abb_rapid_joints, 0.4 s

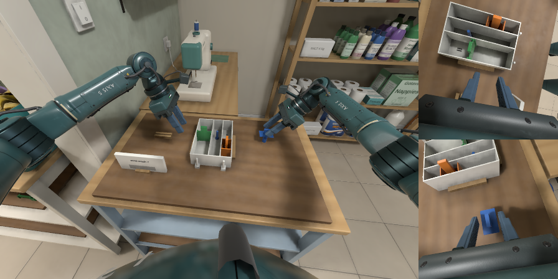R joints 73 20 -60 34 -82 84 -82, 633 -156 859, -1 60 -80, 100 0 -1, 40. L joints 72 36 -62 79 -89 88 -51, 548 155 919, 0 -40 -92, -100 -1 0, 34. Torso joints 345. Base. Head 7 43. Camera 111 10 1278, 72 8 -69, 11 -99 0
T_ROB_R: MoveAbsJ [72.6,19.6,-60.1,34.1,-82.3,83.6,-81.9], vmax, fine, tool0;
T_ROB_R: g_MoveTo 39.8;
T_ROB_L: MoveAbsJ [71.9,36.3,-62.3,78.7,-89.4,88.4,-50.9], vmax, fine, tool0;
T_ROB_L: g_MoveTo 34.2;
Set_torso [345.3];
Set_base [0.0,0.0,0.0];
Set_head [6.6,43.4];

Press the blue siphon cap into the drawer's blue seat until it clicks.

T_ROB_R: MoveAbsJ [72.4,19.3,-60.2,33.7,-82.3,83.3,-82.1], vmax, fine, tool0;
T_ROB_L: MoveAbsJ [64.5,55.1,-58.1,96.4,-83.6,87.2,-52.4], vmax, fine, tool0;
T_ROB_L: g_MoveTo 39.9;
Set_base [-0.2,0.2,0.0];
